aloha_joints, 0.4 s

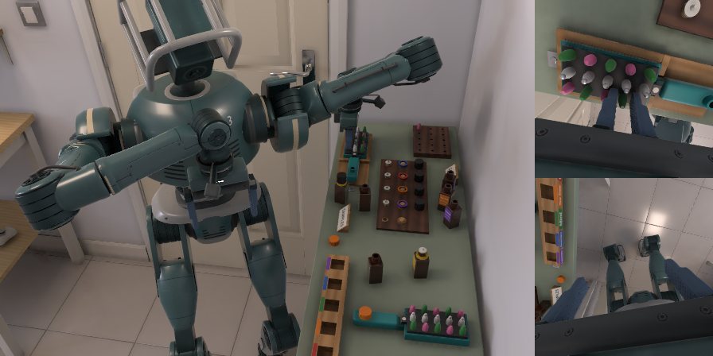R joints 108 12 -78 112 -68 97 -76, 287 20 242, 0 0 -100, 0 -100 0, 110. L joints 148 63 60 130 88 57 45, -141 451 47, -1 0 -100, 90 -43 -1, 19. Torso joints 372. Base. Camera 1098 -28 952, -78 14 -61, 23 97 -7
[2.583, 1.108, 1.043, 2.268, 1.532, 0.991, 0.781, 0.17, 1.878, 0.204, -1.358, 1.963, -1.184, 1.699, -1.325, 1.00, 0.372, 0.000, 0.000, 0.000]

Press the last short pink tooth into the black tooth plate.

[2.580, 1.084, 1.019, 2.272, 1.497, 1.001, 0.799, 0.13, 1.878, 0.205, -1.358, 1.964, -1.185, 1.699, -1.325, 1.00, 0.372, 0.000, 0.000, 0.000]
